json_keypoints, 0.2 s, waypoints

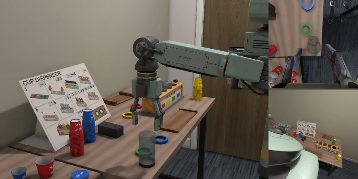R 480 373 151, 0 0 -100, -100 3 0, 72. Base. Camera 125 1189 507, 42 -87 -26, -90 -44 -1
{"arm": {"points": [479.8, 373.1, 271.1, 525.9, 371.3, 151.2, 434.0, 374.4, 151.1]}, "base": [0.0, 0.0, 0.000]}

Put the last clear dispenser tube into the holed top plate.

{"arm": {"points": [478.6, 372.1, 264.1, 524.7, 370.5, 144.2, 432.8, 373.6, 144.1]}, "base": [0.1, 0.0, 0.000]}
